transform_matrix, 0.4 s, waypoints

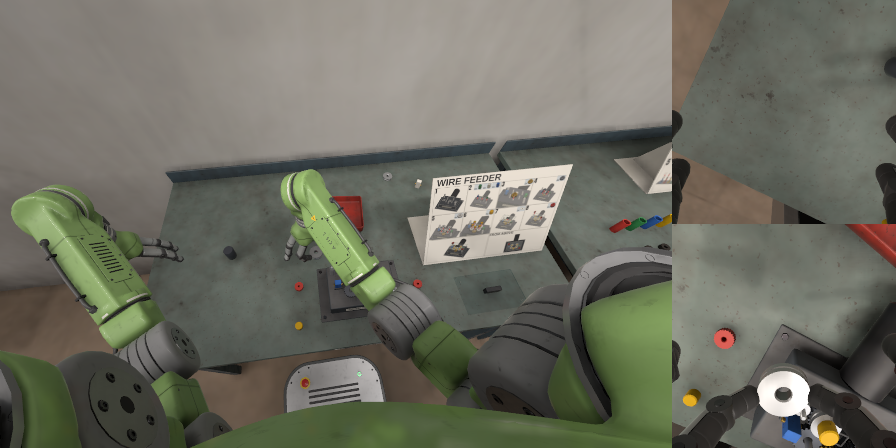R 449 8 151, 0 0 -100, 49 -87 0, 126, tips 18 -75 146, 18 72 147, -18 23 146, -18 -25 146. L 416 421 207, 0 0 -100, 49 -87 0, 126, tips 18 74 147, 18 -74 147, -18 -74 147, -18 74 147. Base. Head -8 58. Camera 100 -8 825, 52 -8 -85, -14 -99 0
right matrix: 0.870 0.493 0.001 0.449 0.493 -0.870 0.003 0.008 0.002 -0.002 -1.000 0.151; gripper: 0.126; thumb: 0.018 -0.075 0.146; index: 0.018 0.072 0.147; middle: -0.018 0.023 0.146; ring: -0.018 -0.025 0.146
left matrix: 0.873 0.488 0.002 0.416 0.488 -0.873 0.001 0.421 0.002 0.000 -1.000 0.207; gripper: 0.126; thumb: 0.018 0.074 0.147; index: 0.018 -0.074 0.147; middle: -0.018 -0.074 0.147; ring: -0.018 0.074 0.147
base: 0.000 0.000 0.000
head: -0.141 1.012

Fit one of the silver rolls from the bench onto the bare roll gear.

right matrix: 0.870 0.493 0.000 0.451 0.493 -0.870 0.002 0.009 0.001 -0.001 -1.000 0.151; middle: -0.018 0.013 0.143; ring: -0.018 -0.014 0.143
left matrix: 0.873 0.488 0.001 0.418 0.488 -0.873 0.000 0.422 0.001 0.000 -1.000 0.206
base: -0.076 -0.066 0.003
head: -0.143 1.009
